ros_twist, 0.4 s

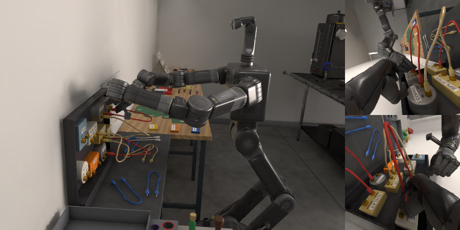R 614 172 1086, 72 1 -69, -1 100 1, 0, tips 18 39 104, 19 54 106, 7 45 62, -10 43 56, -22 42 51. L 608 267 1158, 68 -56 -48, 60 80 -7, 5, tips 17 -32 107, 18 -62 108, 7 -43 74, -10 -40 66, -21 -39 60. Base. Camera 317 1560 1513, 2 -96 -29, -100 -3 4

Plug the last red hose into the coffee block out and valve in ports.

right_twist: {linear: {x: 0.027, y: -0.015, z: 0.001}, angular: {x: 0.00, y: -0.01, z: 0.00}}
right_gripper: {position: 0.000}
right_thumb: {thumb_x: 0.000, thumb_y: 0.000, thumb_z: 0.000}
right_index: {index_x: -0.001, index_y: 0.001, index_z: 0.003}
right_middle: {middle_x: 0.000, middle_y: 0.000, middle_z: 0.000}
right_ring: {ring_x: 0.000, ring_y: 0.000, ring_z: 0.000}
right_little: {little_x: 0.000, little_y: 0.000, little_z: 0.000}
left_twist: {linear: {x: -0.007, y: 0.000, z: 0.004}, angular: {x: 0.00, y: -0.01, z: 0.00}}
left_gripper: {position: 0.005}
left_thumb: {thumb_x: 0.000, thumb_y: 0.000, thumb_z: 0.000}
left_index: {index_x: 0.000, index_y: 0.000, index_z: 0.000}
left_middle: {middle_x: 0.000, middle_y: 0.000, middle_z: 0.000}
left_ring: {ring_x: 0.000, ring_y: 0.000, ring_z: 0.000}
left_little: {little_x: 0.000, little_y: 0.000, little_z: 0.000}
cmd_vel: {linear: {x: -0.001, y: 0.000}, angular: {z: 0.002}}
